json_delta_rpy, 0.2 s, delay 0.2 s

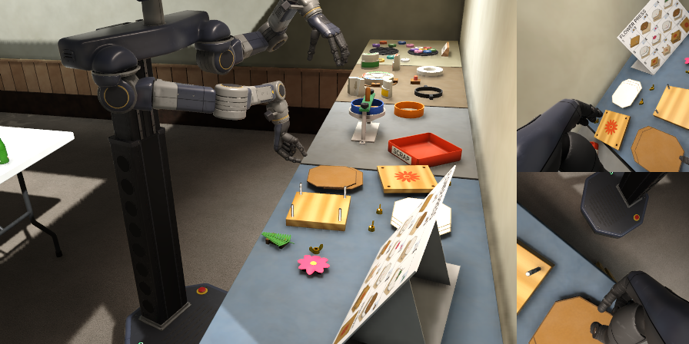R 374 263 949, 75 24 -61, -58 -20 -79, 7, tips 15 31 124, 15 62 125, 6 44 74, -10 40 66, -21 39 59. L 420 341 1265, 0 0 -100, -98 18 0, 96, tips 15 12 123, 21 -106 124, 4 -106 125, -13 -107 122, -28 -104 102. Base. Camera 1158 -1104 1658, -52 74 -44, 83 56 -5

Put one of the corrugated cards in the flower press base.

{"right": {"position": {"x": 0.2, "y": 0.7, "z": -0.4}, "rotation": {"roll": -0.1, "pitch": 0.0, "yaw": 0.3}}}
